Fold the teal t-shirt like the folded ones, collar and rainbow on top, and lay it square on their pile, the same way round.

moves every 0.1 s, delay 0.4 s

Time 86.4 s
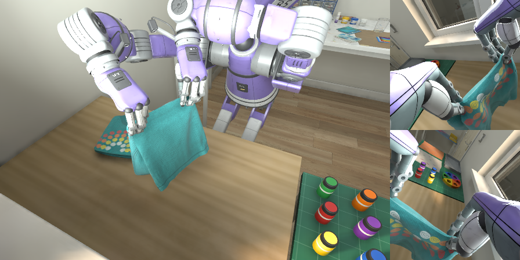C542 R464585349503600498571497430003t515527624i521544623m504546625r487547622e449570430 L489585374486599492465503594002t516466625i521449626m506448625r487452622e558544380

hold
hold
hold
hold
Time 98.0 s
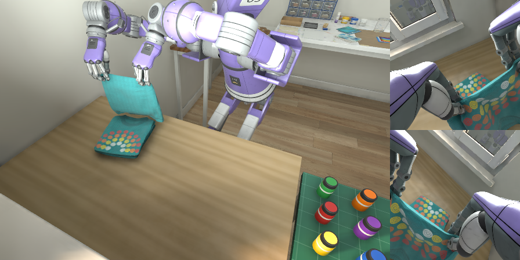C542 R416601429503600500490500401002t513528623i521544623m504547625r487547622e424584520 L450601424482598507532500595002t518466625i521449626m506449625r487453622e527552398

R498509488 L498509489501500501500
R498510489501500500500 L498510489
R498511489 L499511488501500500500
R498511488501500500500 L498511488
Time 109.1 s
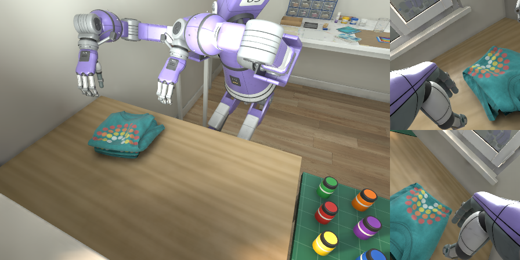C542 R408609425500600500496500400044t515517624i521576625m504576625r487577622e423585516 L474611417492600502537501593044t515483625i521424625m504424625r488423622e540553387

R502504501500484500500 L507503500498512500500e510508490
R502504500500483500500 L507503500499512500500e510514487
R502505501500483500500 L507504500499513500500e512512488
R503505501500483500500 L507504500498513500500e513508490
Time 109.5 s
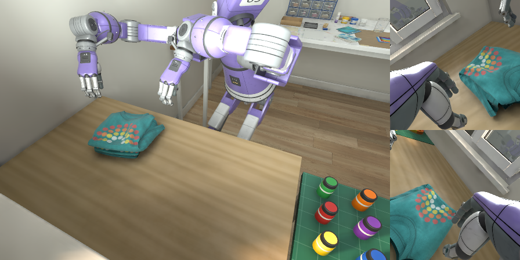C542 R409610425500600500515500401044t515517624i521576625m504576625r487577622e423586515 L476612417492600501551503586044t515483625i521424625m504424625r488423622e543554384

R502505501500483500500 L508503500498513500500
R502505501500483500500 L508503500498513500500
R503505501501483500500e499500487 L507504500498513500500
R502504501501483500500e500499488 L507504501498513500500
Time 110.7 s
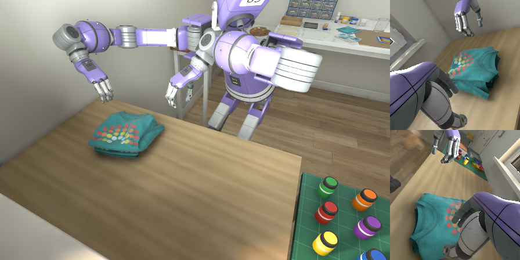C542 R412616426500600500579500439044t515517624i521576625m504576625r487577622e422588500 L485616417492600497590508544044t515483625i521424625m504424625r488423622e561564372

hold
R500500500500500500500
hold
R501500500t500503500i500498500m500498500r500497500
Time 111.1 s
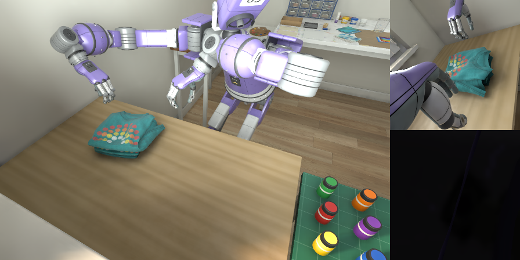C542 R412617427500600500585500448044t515517624i521576625m504576625r487577622e422589498 L487617417492600497593509536044t515483625i521424625m504424625r488423622e564566371

R505500500500499500500t500504500i500499500m500499500
R510500500500497500500t500512499i500495500m500497500r500498500
R514501501500496500500t500501500i500500501m500500501
R517501501500496500500t500508499i500495500m500497500
R519502500500495500500t500495500i500501500m500499500
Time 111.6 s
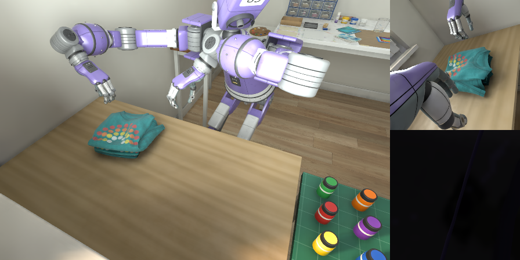C542 R413617427500600500586500449042t515518624i521575625m504575625r487575622e422589497 L487617417492600497593508536044t515483625i521424625m504424625r488423622e564566371

R520502500500495500500
R522503500500495500500m500501500
R521504500500495499500
R521505500500494499500e500500502
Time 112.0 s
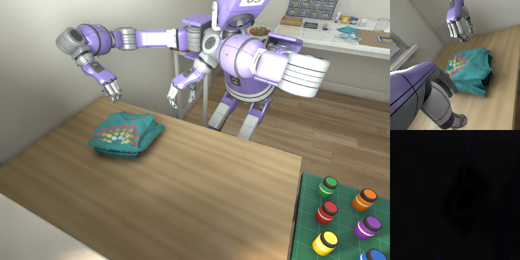C542 R420618427500600500589500455032t515526624i520572625m504573625r488574622e422590499 L487617418492600497593508536044t515483625i521424625m504424625r488423622e564566371

R522506500500494500500
R521507500499494500500
R520509500500494500500
R519509499500495500500
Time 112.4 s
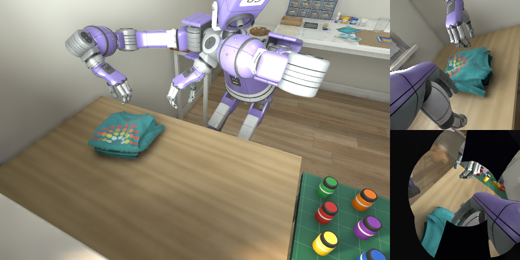C542 R428619427500600500592500461039t515520624i521574625m504574625r488574622e422591500 L487617418492600497593508536044t515483625i521424625m504424625r488423622e564566371

R518509499500495499500
R516509499500495499500
R514510499500495500500
R513511499500496500500
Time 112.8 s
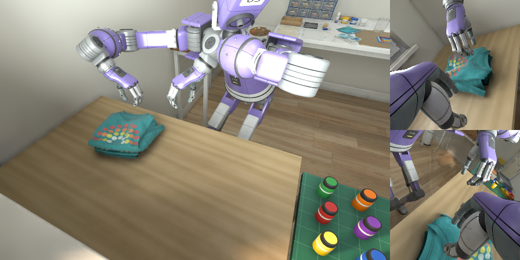C542 R438623427499600500596501470039t515520624i521574625m504574625r488574622e422592501 L487617418492600497593508536044t515483625i521424625m504424625r488423622e564566371

R512512499500496500500
R510514499500496500500
R509516499500497500500
R507517499500498500500
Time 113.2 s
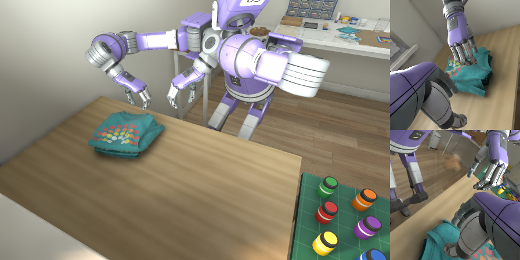C542 R444627427500600500597500477039t515520624i521574625m504574625r488574622e422594500 L487617418492600497593508536044t515483625i521424625m504424625r488423622e564566371

R506516499500498500500e500502500
R505514499500498499500e500502500
R503511500
R502506500500499500500
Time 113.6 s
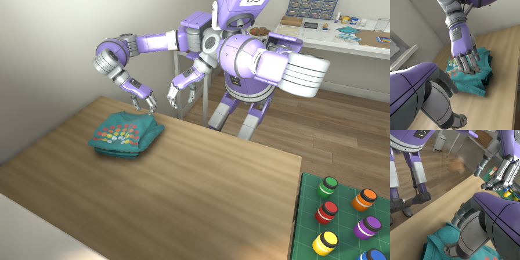C542 R449633426500600500598500482039t515520624i521574625m504574625r488574622e422597499 L487617417492600497593508536044t515483625i521424625m504424625r488423622e564566371

R501502500
hold
hold
R501500500
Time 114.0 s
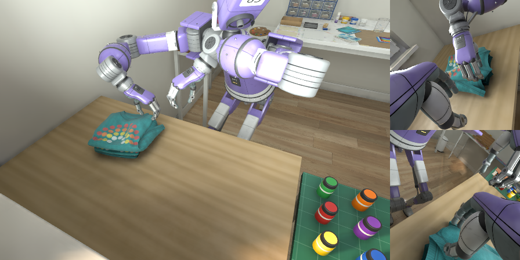C542 R450639426500600500599500484039t515520624i521574625m504574625r488574622e422598498 L487617417492600497593508536044t515483625i521424625m504424625r488423622e564566371

R503501500
R504501500
R503501501
R502502501
hold
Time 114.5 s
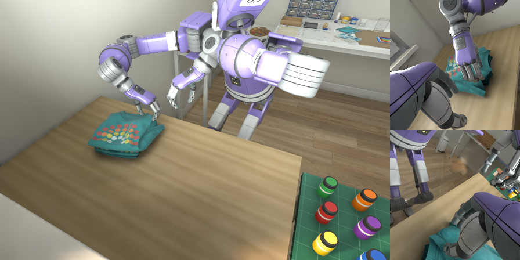C542 R451639426500600500599500484039t515520624i521574625m504574625r488574622e422599498 L487617417492600497593508536044t515483624i521424625m504424625r488423622e564566371

R500501500
R500502500
hold
R500501500
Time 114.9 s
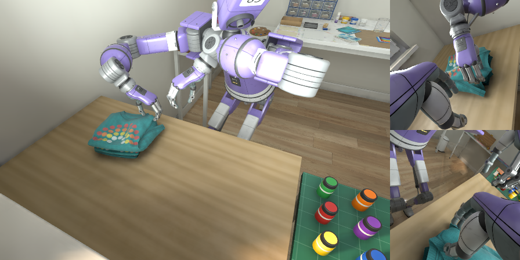C542 R452640426500600500599500484039t515520624i521574625m504574625r488574622e422599498 L487617418492600497593508536044t515483625i521424625m504424625r488423622e564566371

R500501500
R500502500
hold
R500501500
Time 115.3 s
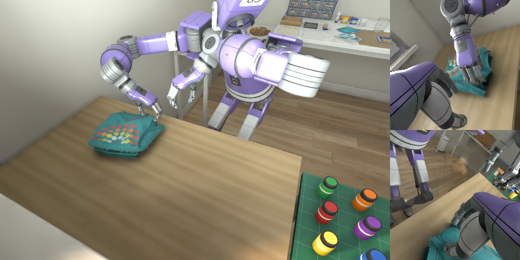C542 R452640426500600500599500484039t515520624i521574625m504574625r488574622e422599498 L487617417492600497593508536044t515483625i521424625m504424625r488423622e564566371

R500502500
hold
hold
hold
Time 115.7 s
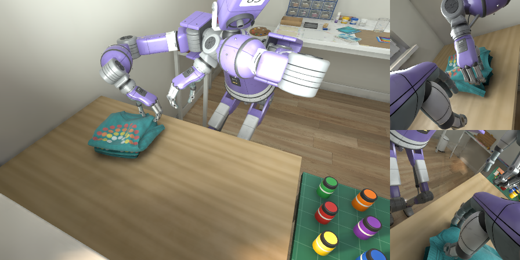C542 R452641426500600500599500484039t515520624i521574625m504574625r488574622e422599499 L487617417492600497593508536044t515483625i521424625m504424625r488423622e564566371

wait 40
R500501500
R500502500
R500502500
R500502500t500500501
hold
R500502500
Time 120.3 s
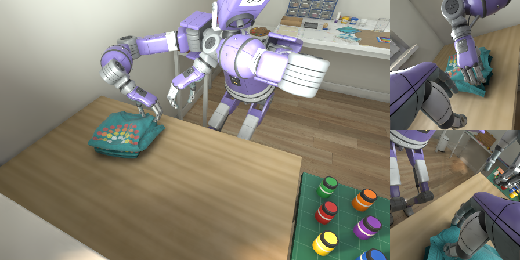C542 R452641426500600500599500484039t515520624i521574625m504574625r488574622e422600499 L487617418492600497593508536044t515483625i521424625m504424625r488423622e564566371

hold
hold
R500501500
hold
Rt499499500
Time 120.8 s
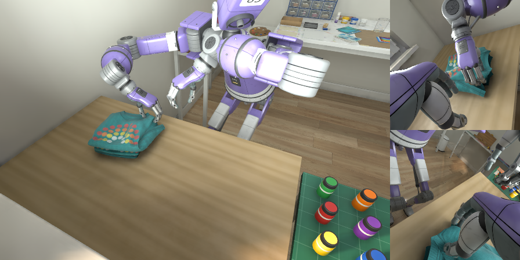C542 R452642426500600500599500484038t515520625i521574625m504574625r488574622e422600499 L487617418492600497593508536044t515483625i521424625m504424625r488423622e564566371

R500502500
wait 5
R499501500
hold
Rt500504500i500497500m500496500r500496500
Rt500505500i500496500m500495500r500495500
Rt500505500i500496500m500495500r500495500
Rt500505500i500496500m500495500r500495500
Rt500506500i500496500m500495500r500495500
Ri500496500m500495500r500495500
Rt500507499i501496500m500495500r500495500
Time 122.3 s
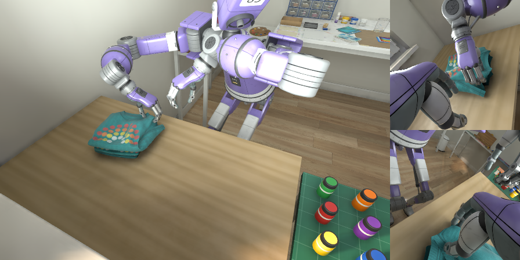C542 R452642426500600500599500484035t515522625i521572625m504571625r488571622e422600499 L487617418492600497593508536044t515483625i521424625m504424625r488423622e564566371

Rt500508499i501496500m500495500r500495500
Ri500496500m500495500r500495500
Rt500506500i500496500m500495500r500495500
Rt500506500i500496500m500494500r500495500
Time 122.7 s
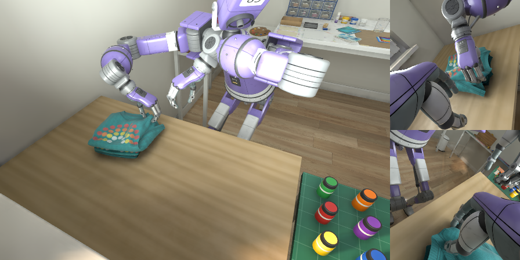C542 R452642426500600500599500484027t515524625i520567625m504565625r488565622e422600499 L487617418492600497593508536044t515483625i521424625m504424625r488423622e564566371

Rt500507499i500495500m500494499r500495500
Rt500503499i500495500m500494499r500494500
Ri500495500m500494500r500494500
R501501500i500495500r500494500
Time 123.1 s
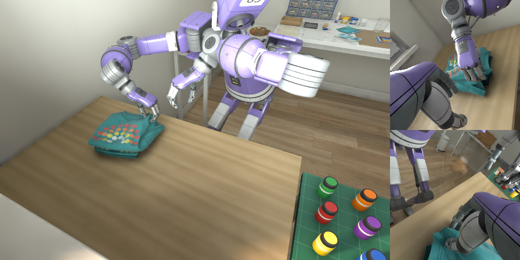C542 R452642426500600500599500484017t515529625i521561625m504559626r487558622e422600499 L487617418492600497593508536044t515483625i521424625m504424625r488423622e564566371

Ri500495500m500495500r500495500
Ri500495500m500494500
R500502500i500494499m500496499
Ri500494499m500497499
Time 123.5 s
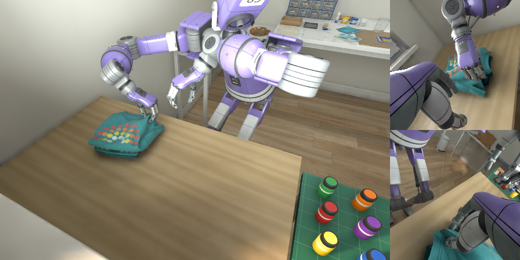C542 R452642426500600500599500484010t515530625i521556625m504553625r487552622e422600499 L487617418492600497593508536044t515483625i521424625m504424625r488423622e564566371

Rt501514497i499494498m500496498
R500501500t503526491i498489495m501493496
Rt504538484i498483491m501489494
Ri498482491
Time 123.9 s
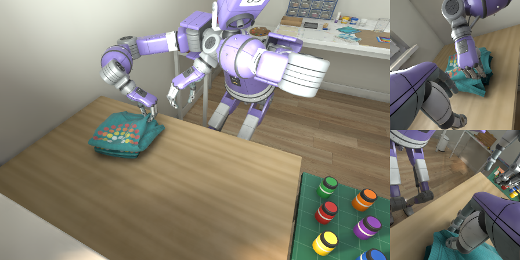C542 R452642426500600500599500484005t515529625i521550625m504548626r487548622e422600499 L487617418492600497593508536044t515483625i521424625m504424625r488423622e564566371

Rt505536484
R500502500
Rt505536483
Ri497481490
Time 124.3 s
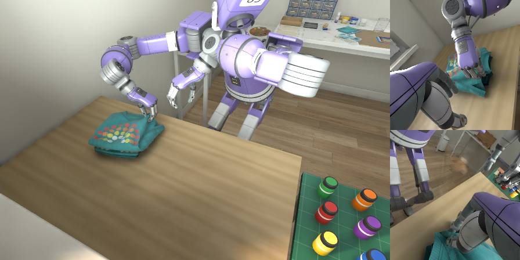C542 R452642426500600500599500484001t514532624i520548625m505548626r487548622e422600499 L487617418492600497593508536044t515483625i521424625m504424625r488423622e564566371

R500501500
hold
Rm500488493
hold
R501502500
hold
hold
R500501500
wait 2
R500499500500500499500
R500497500
R499495500500500498500
R498493500
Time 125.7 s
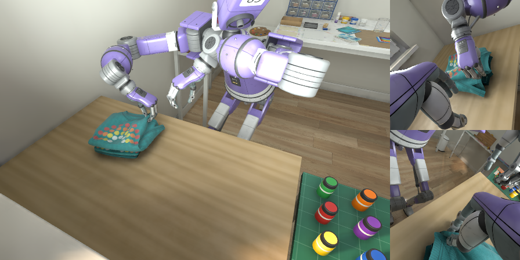C542 R452642426500600500599500484000t515533624i521548625m505548626r487548622e422600499 L487617418492600497593508536044t515483625i521424625m504424625r488423622e564566371

R497493500499500498500
R496492500499500497500
R495492500500500497500
R495492499500500497500
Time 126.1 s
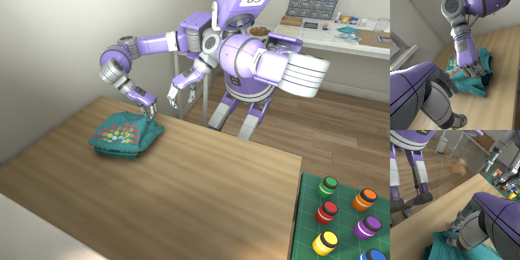C542 R452640426502600500599498484000t515533624i521548625m505549626r487548622e422600499 L487617417492600497593508536044t515483624i521424625m504424625r488423622e564566371

R495492499500500497500
R494493500499500498500
R494493500499500497500
R493494500500500497500
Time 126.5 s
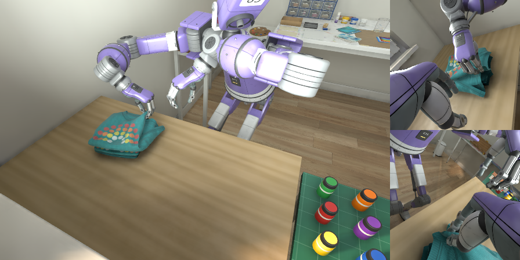C542 R450637426506600499599494484000t515533624i521548625m505549626r487548622e422599499 L487617418492600497593508536044t515483625i521424625m504424625r488423622e564566371

R493495500500500498500
R494495500499500498500
R495496500500500498500
R496497500500500498500
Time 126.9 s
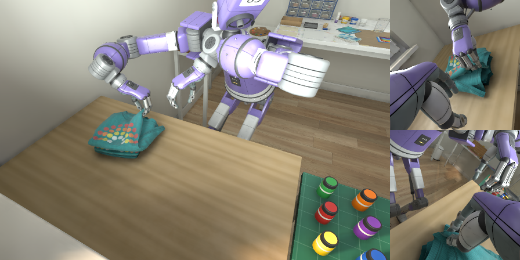C542 R447633426511599498598489484000t515533624i521548625m505549626r487548622e422599498 L487617418492600497593508536044t515483625i521424625m504424625r488423622e564566371

hold
hold
hold
hold
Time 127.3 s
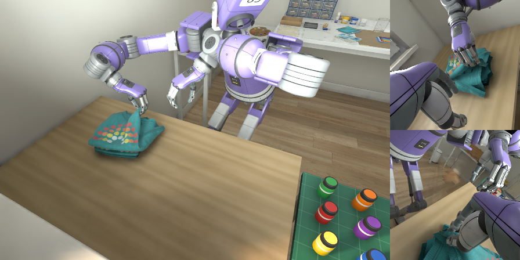C542 R445631426513599498598486485000t515533624i521548625m505549626r487548622e422599498 L487617418492600497593508536044t515483625i521424625m504424625r488423622e564566371

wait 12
R498499500 L498501501499502500500t500495500i500504500m500505500r500505500
R496498500500500499500 L496503502498504501500
R496498500 L495505502497505502500t500495500i500504500m500505500r500505500
R495498500500500499500 L494506502497506502500t500495500i500504500m500505500r500505500
R494497500500500498500 L493506503497507502500t500496500i500504500m500504500
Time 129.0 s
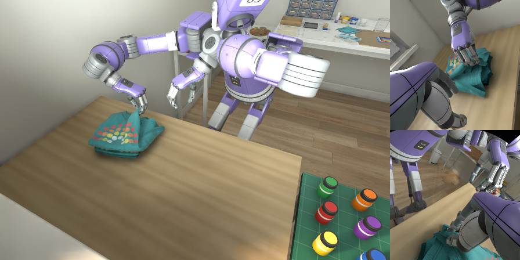C542 R445631426514599497598486485000t515533624i521548625m505549626r487548622e422599498 L487617417492600497593508536044t515483625i521424625m504424625r488423622e564566371

R493496500500500498500 L493507503497507502500t500499500i500501500m500501500
R493496500500500498500 L492508502497507502500t500493498i500503499m500502499e496506499
R493496499499500497500 L491509502497508503500t500499500i500501500m500501500e497506499
R492496499499500497500 L491510503497508503500t500496499i500502500
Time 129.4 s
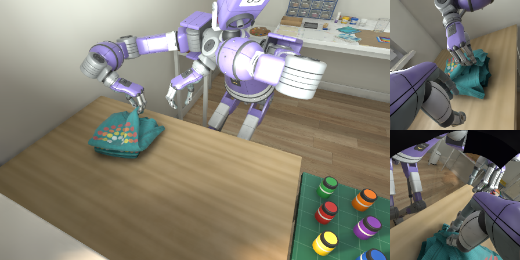C542 R443630426515599498598484485000t515533624i521548625m505549626r487548622e422599498 L484619418490599494595512529033t515477625i521429625m504430625r488429622e563567371

R492497500500500497500 L491511502497508503500t501491498i500504499m500503499
R492497500500500497500 L490511502497508503500t500501500i500500501m500500501
R492497500499500497500 L491512502497507503500i500499501m500499500
R491496499499500497500 L491513503496507504500
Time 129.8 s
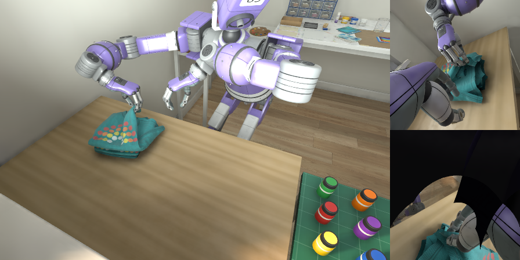C542 R440628426520598497597480485000t515533624i521548625m505549626r487548622e422598496 L480623419485598490597517516025t515472624i521432625m504433625r488432622e561571370

R491496499500500497500 L491513503497506504500
R492497500500500497500 L491513502497506503500
R492497500499500497500 L491513501498505503500
R492497500499500497500 L491514501498505503500e496509500
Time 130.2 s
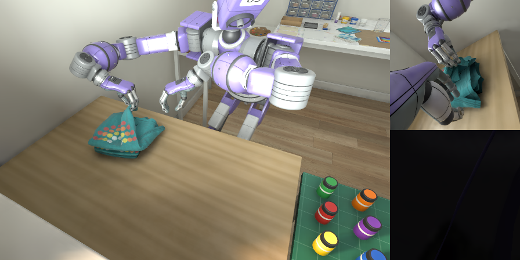C542 R437627426524597496596476485000t515533624i521548625m505549627r487548622e423598495 L476627420480597488598520505023t515471624i521433626m504433625r488432622e559575370

R493498499500500497500 L492513502498505502500e496509500
R493498499500500497500 L493513501498504502500e496511500
R493499499499500497500 L493513501498503503500
R494499500499500497500 L494512501498503502500
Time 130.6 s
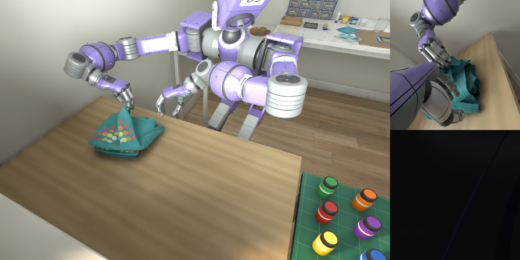C542 R433626425529596495595471485000t515533624i521548625m505549627r487548622e423598493 L472633421474596486597525495025t515473624i521432626m504432625r488432622e557581369

R495498500500500497500 L495510501499503502500
R496499500500500498500 L496509500499502502500
R496499499500500499500e500496496 L497508500
L498505501
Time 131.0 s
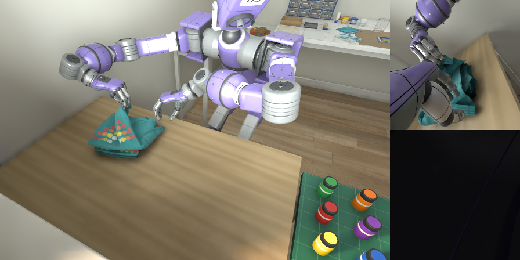C542 R430625425534594494593466486000t515533624i521548625m505549627r487548622e423599490 L468639421469594484595529488025t515473624i521432626m504432625r488432622e555586369

L499502500
hold
hold
hold
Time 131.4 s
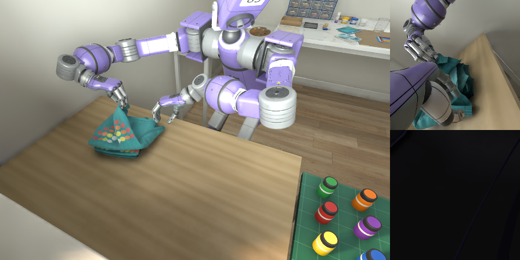C542 R429624425536593495592463486000t515534624i521548625m505549627r487548622e423598489 L467643421467593484594530485025t515473624i521432626m504432625r488432622e554589369

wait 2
L500501500
L500503500
L500505500
L500506500
L499506500
L499506499
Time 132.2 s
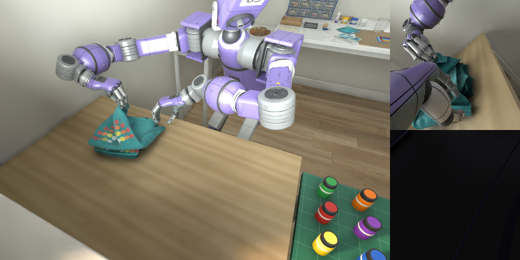C542 R429624425536593495592463486000t515534624i521548625m505549627r487548622e423598489 L466643421467593484594530485025t515473624i521432626m504432625r488432622e554590369

L500506499
L500506500
L500505500
L499505500
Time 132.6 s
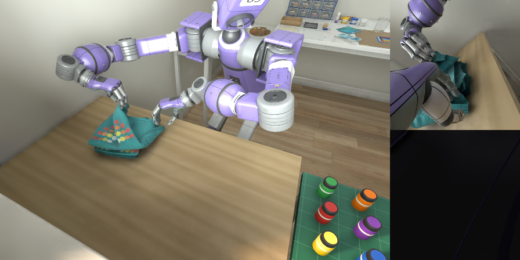C542 R429624425536593495592463486000t515534624i521548625m505549627r487548622e423598489 L466646421467593484594530485025t515473624i521432626m504432625r488432622e554592370

L500506499501500501500
L500506499e501503500
L500506499
L499505500
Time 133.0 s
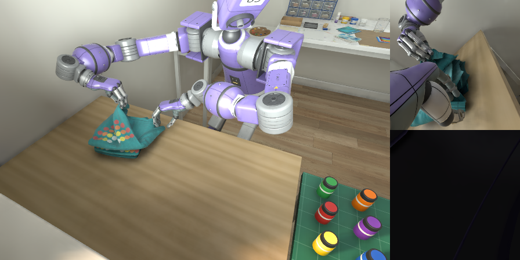C542 R429624425536593495592463486000t515534624i521548625m505549627r487548622e423598489 L466648421467593484594530485025t515473624i521432626m504432625r488432622e554594370

L499503500
hold
L500501500m500500501
hold
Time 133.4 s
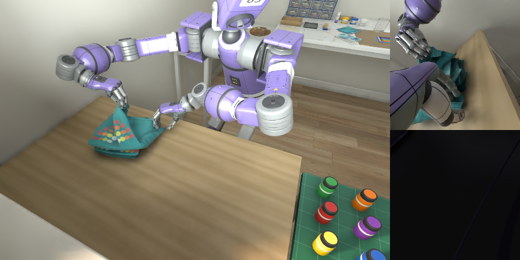C542 R429624425536593495592463486000t515534624i521548625m505549627r487548622e423598489 L466651421467593485594531485025t515473624i521432626m504432625r488432622e554596370

Lt500501501
hold
Lm500499500
Lt500498500i500504500m500504500r500504500
L499501499500501498500t500495500i500506500m500506500r500505500
L499502499500501496500i500506500r500505500
L499501499501500496500t500496500i500506500m500506500r500505500
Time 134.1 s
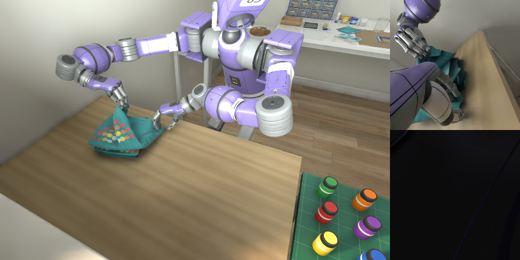C542 R429624425536593495592463486000t515534624i521548625m505549627r487548622e423598489 L466651421466593484594531485024t515473624i521432626m504433626r488432622e554596370

L500501500501500497500t500496500i500506500m500506500r500505500
L500501500501500497500t500496500i500506500m500506500r500505500
L499500499501501496500t500496500i500507499m500506499r500506500
L499500499501501496500t501495500i500507499m500506499r500505500
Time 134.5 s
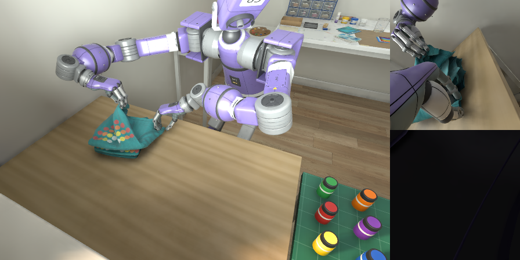C542 R429624425536593495592463486000t515534624i521548625m505549627r487548622e423598489 L466652421470594485595528485014t515468624i521438626m504439626r488437622e554595370

L499501499501500496500t501495500i500506500m500506500r500506500
L500501499501500496500t500495500i500505500m500505500r500506500
L500501499501500496500t500494500i500506499m500505500r500506500
L500501500501501496500t501490497i500507498m500503498r500505499
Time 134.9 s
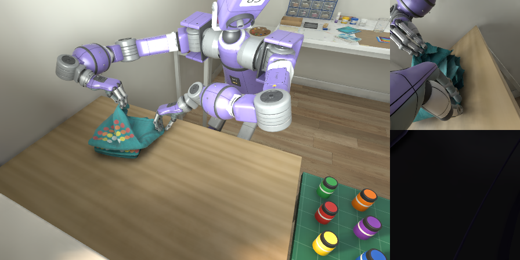C542 R429624425536593495592463486000t515534624i521548625m505549627r487548622e423598489 L466652420475596487596523484002t515464624i521446625m504446625r488444622e552592370

L500502500500501497500t502478492i499513495m501507496
L500502500500500498500t504467484i497520491m501511494
Lt505462481i497523489m501513494r500501500
L500501500t504462481i496522489
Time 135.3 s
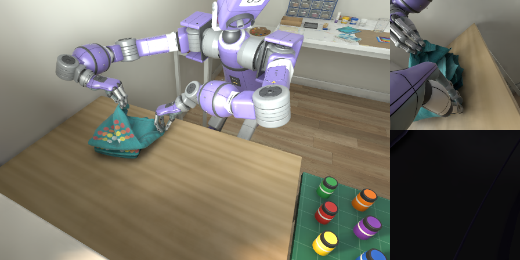C542 R429624425536593495592463486000t515534624i521548625m505549627r487548622e423598489 L466652420481598489597517484000t515463626i522448626m504450627r488451622e551588371

Li496523489
Lm499512493
hold
hold
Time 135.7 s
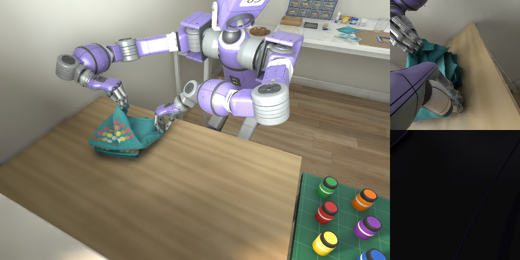C542 R429624425536593495592463486000t515534624i521548625m505549627r487548622e423598489 L466652420483598488598515484000t515462625i521449626m506451626r488453621e550587371

hold
hold
L500498500
L500495500
